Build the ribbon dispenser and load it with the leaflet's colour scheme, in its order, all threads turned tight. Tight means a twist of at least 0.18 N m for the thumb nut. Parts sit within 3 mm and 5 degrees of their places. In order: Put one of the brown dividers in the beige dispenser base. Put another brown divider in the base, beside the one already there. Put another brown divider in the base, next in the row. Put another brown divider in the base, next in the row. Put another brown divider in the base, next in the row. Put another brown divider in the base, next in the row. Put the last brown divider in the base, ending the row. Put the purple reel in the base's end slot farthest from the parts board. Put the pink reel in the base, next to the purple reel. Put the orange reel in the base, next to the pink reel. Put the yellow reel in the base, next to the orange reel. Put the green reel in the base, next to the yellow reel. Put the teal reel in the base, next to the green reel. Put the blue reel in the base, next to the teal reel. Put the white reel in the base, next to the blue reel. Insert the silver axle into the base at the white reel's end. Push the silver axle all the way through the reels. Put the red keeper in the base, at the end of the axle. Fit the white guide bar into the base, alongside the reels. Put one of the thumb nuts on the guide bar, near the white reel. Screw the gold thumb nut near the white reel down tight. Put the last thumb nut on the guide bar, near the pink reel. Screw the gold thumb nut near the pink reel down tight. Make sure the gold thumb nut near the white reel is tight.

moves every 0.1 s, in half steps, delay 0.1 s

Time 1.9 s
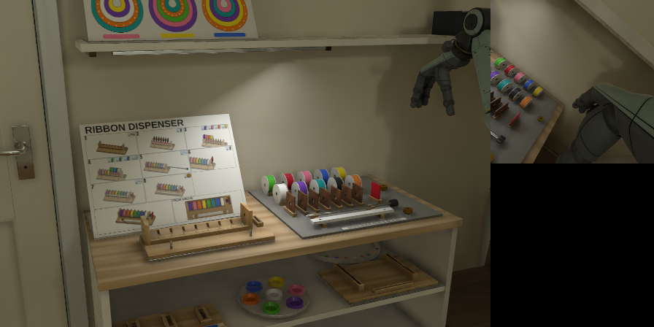C517 R633565606500600500462500592115t519487648i527625649m505626650r484626645e662578532

hold
Rm500498500
Ri497500500m500477498r500488501
Ri495500500m501448482r500451492
Ri493500499m502437455r502431465
Rm502456451r503443438
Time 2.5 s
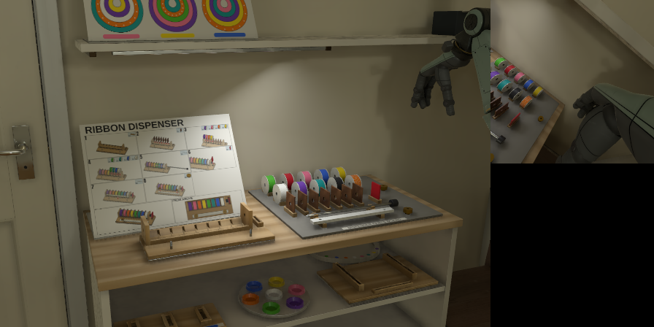C517 R633565606500600500462500592097t519487648i523624649m506583638r483589642e662578532

Rm502482466r504475447
Rm501496487
Rm500498492r500500492
Ri500501500m500500495
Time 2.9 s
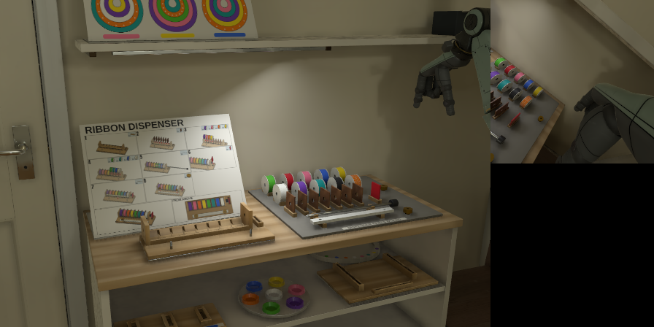C517 R633565606500600500462500592081t520487647i520621650m508553595r487549581e662578532

R503508497500502500500t500503501i500497500m500500496
R509522490500504500500t500507501i500493500
R517544483500510500500t500510501i500491500
R527566475500514500500t500510500i500491500
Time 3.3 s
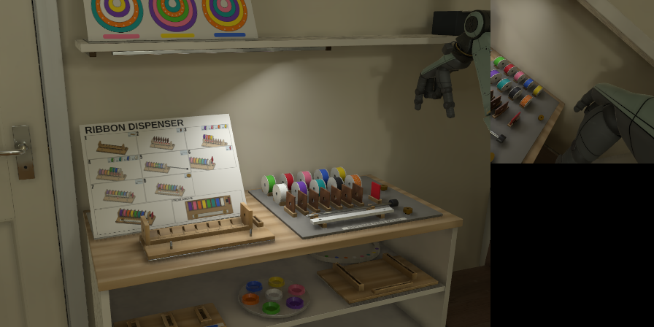C517 R634568604500600500464500593072t520493649i520615650m508553590r487548580e663582528

R531580469500516500500t500510500i500490500
R532586466500518500500t500510500i500490500
R532586466500520500500t500511500i500490500
R532586466499520498500t500511500i500495500
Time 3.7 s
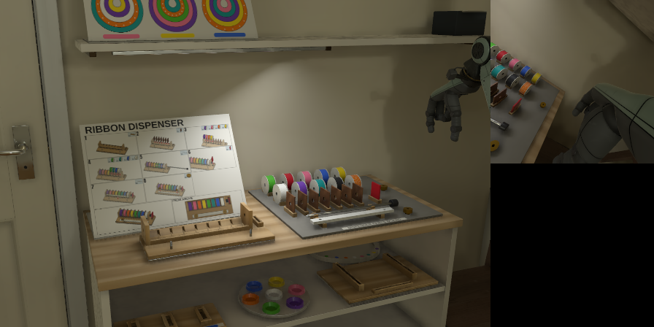C517 R640584598500600500475500597055t520504649i520604650m508552590r487548580e667593517

R531580469499518498500t500511500i500495500
R528570472500514500500t500499500i500498500
R522554479500512500500t500507499i500488499m500500498r500500498
R514536486499508498500t499500500i500499500m500500501r499500500
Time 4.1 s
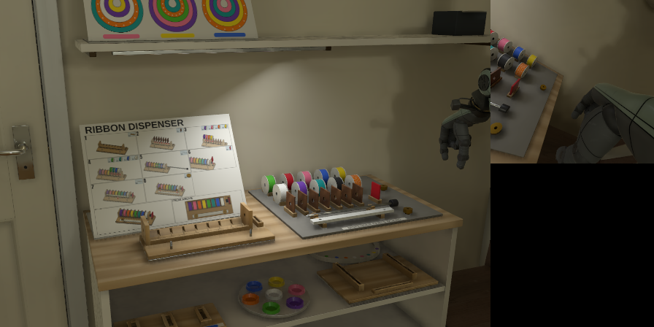C517 R647601591500600500488500599040t520515649i520597650m508552590r487548580e671604502

R506520493499504498500t500501500i500499500m500500501r500500501
Rt500501500i500503500m500500501r500500501
hold
hold
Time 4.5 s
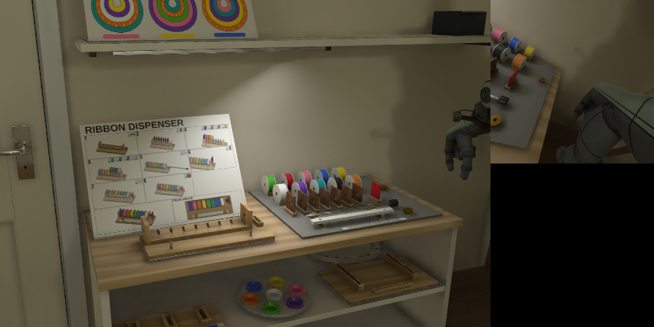C517 R649607590500600500492500600037t520517649i520593650m508552590r487548580e672606497

hold
B500500502
B500500507
B500500513
B500500520
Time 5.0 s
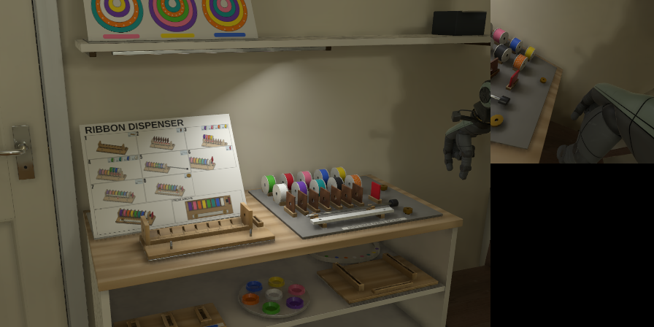C517 R648607589500600500491500600036t519518648i520594650m508552590r487548580e672606497

R499500498 B500500526
B500500533
R497500499 B500500538
B500500543
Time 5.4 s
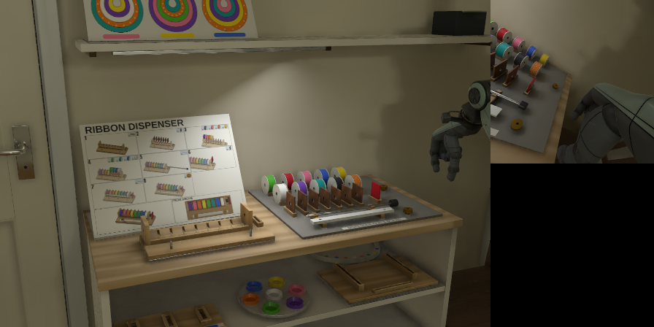C517 R633607584500600500482500598036t519518648i520594650m508552590r487548580e665606495

B500500548
B500500553
B500500557
B500500560
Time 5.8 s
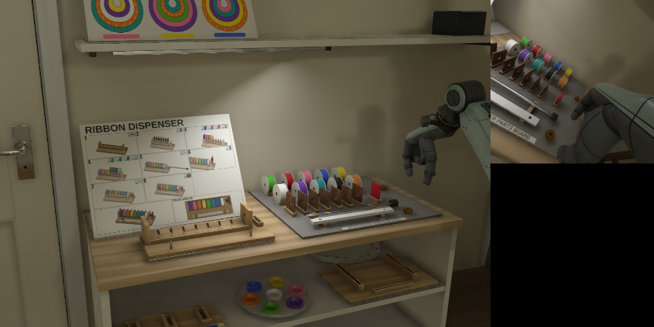C517 R614607575500600500469500595036t519518648i520594650m508552590r487548580e658606491

R499500498 B500500562
B500500564
B500500566
B500500567
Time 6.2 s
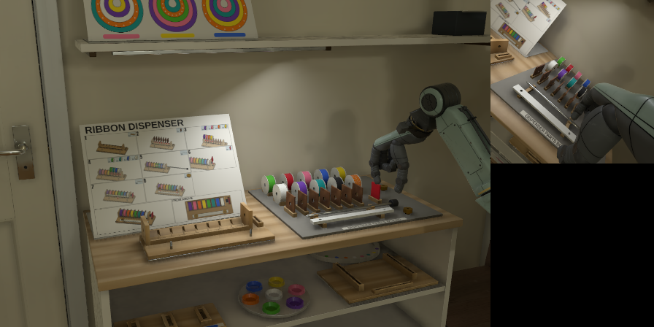C517 R586607555500600500449500586036t519518648i520594650m508552590r487548580e646606482

B500500568
B500500567
B500500566
B500500564
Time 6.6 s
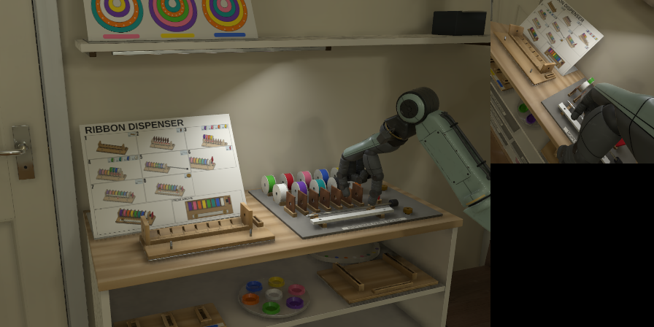C517 R566607534500600500435500576036t519518648i520594650m508552590r487548580e640606474

B500500562
B500500559
B500500556
B500500551
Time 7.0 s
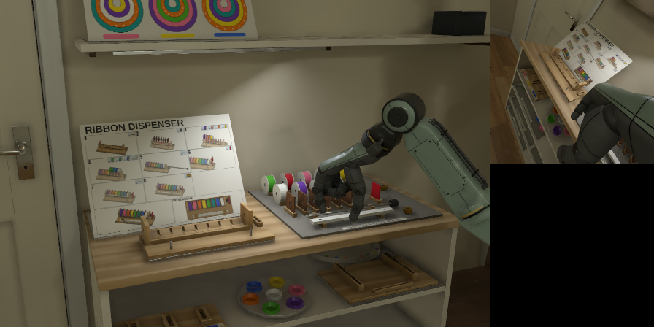C517 R550607508500600500421500562036t519518648i520594650m508552590r487548580e633606464

B500500547
R501500502 B500500542
B500500536
B500500530
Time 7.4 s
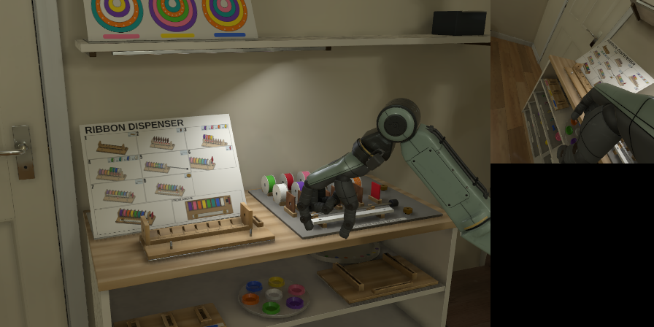C517 R541607487500600500413500549036t519518648i520594650m508552590r487548580e630606455

B500500524
R501500502 B500500518
B500500512
R501500502 B500500506
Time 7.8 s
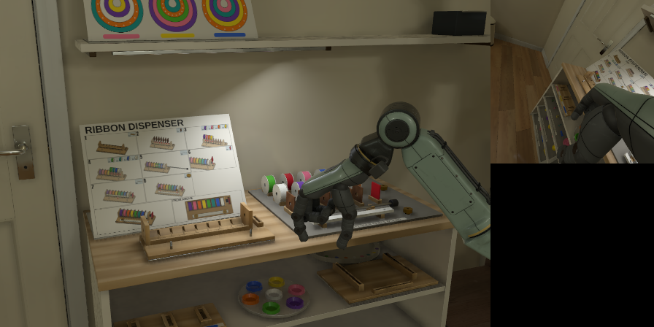C517 R537607475500600500409500542036t519518648i520594650m508552590r487548580e629606450

B504500501
B512500499
B521500499
B530500500
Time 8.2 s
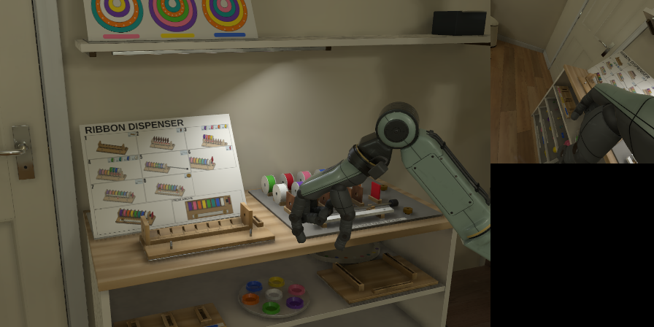C517 R535606474500600500409500541036t519518648i520594650m508552590r487548580e626606450

B539500500
B546500500
B551500500
B556500500
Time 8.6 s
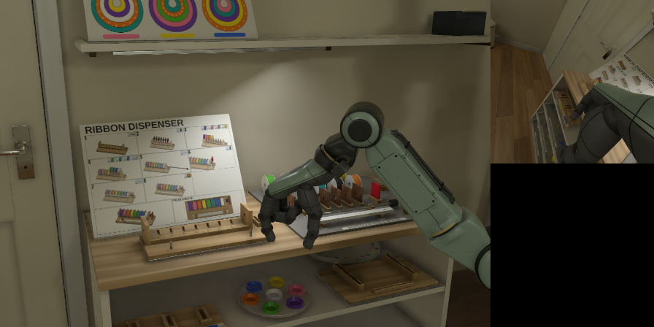C517 R518607476500600500409500541036t519518648i520594650m508552590r487548580e610606452

B558500500
B559500501
B558500501
B556500500
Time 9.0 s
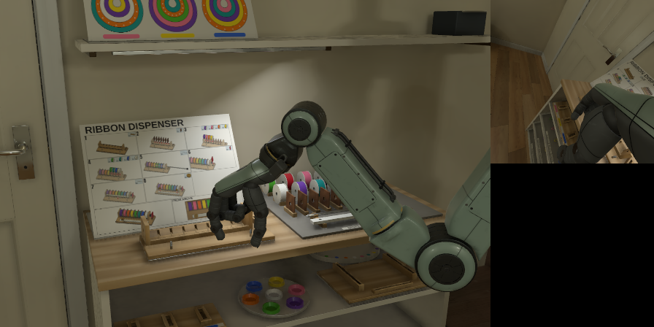C517 R493607478500600500409500541036t519518648i520594650m508552590r487548580e585606454

B552500500
B546500500
B539500500
B531500500
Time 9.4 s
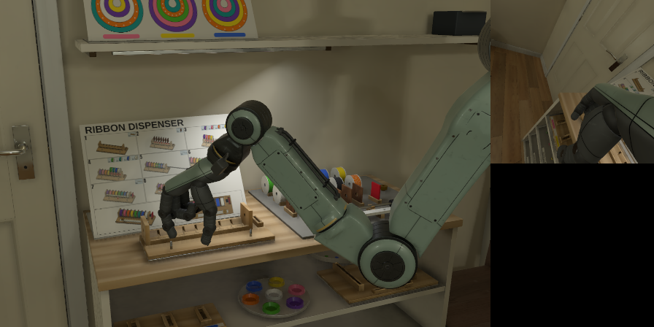C517 R469607481500600500409500541036t519518648i520594650m508552590r487548580e562606457

B523500500
B513500500
B504500499
B500500494
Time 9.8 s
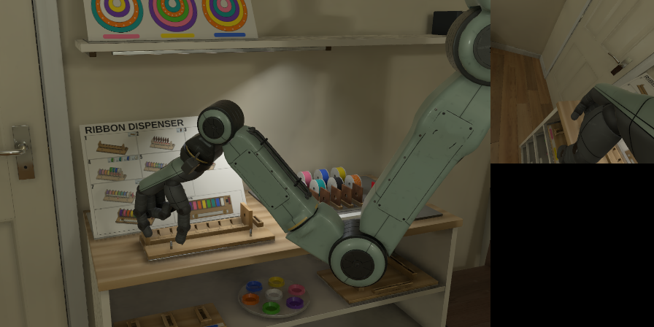C517 R459607482501600500409500541036t519518648i520594650m508552590r487548580e551606458

B499500486
B499500477
R499502503 B500500469
B500500462
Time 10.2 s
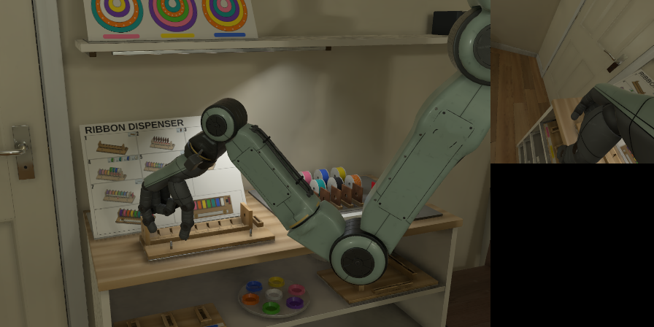C517 R461607488500600500411500545036t519518648i520594650m508552590r487548580e552606460

R501498502 B500500455
R501498502 B500500450
R501500502 B500500445
B500500441
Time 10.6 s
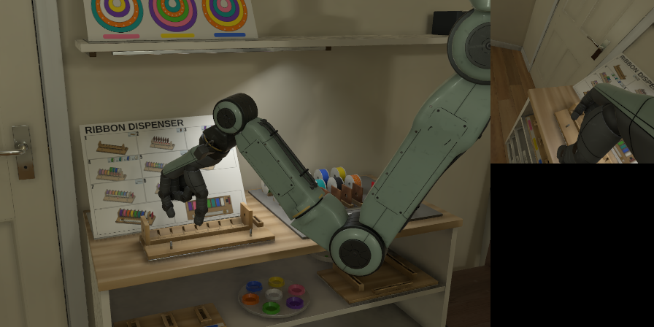C517 R468607508500600500417500556036t519518648i520594650m508552590r487548580e554606469

B500500438
B500500435
B500500435
B500500435
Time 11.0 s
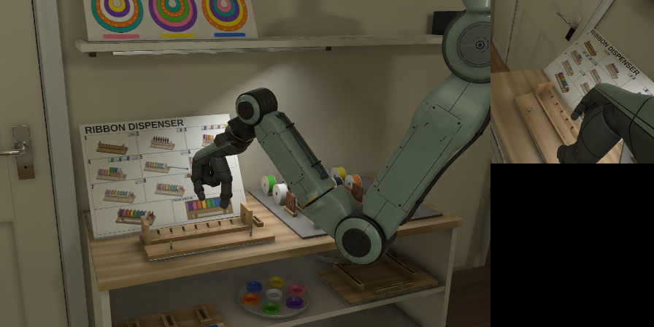C517 R483607535500600500430500571036t519518648i520594650m508552590r487548580e560606480

B500500437
B500500439
B500500442
B500500447
